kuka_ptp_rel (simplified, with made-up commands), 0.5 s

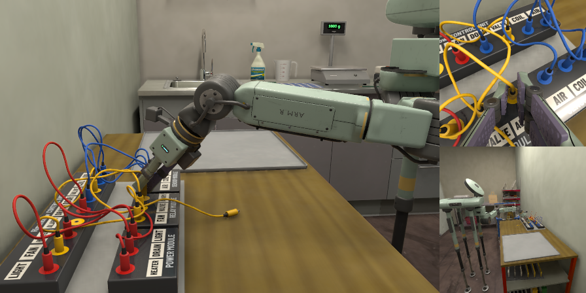R joints -73 95 83 94 78 55 10, 851 151 81, 58 -34 -74, -50 -87 1, 12. Torso joints 609. Base. Camera 768 894 357, -9 -96 -27, -100 9 0

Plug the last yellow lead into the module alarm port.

PTP_REL {A1 0.66, A2 -0.92, A3 1.44, A4 -0.36, A5 1.12, A6 -0.82, A7 0.05}
GRIP(2.7)
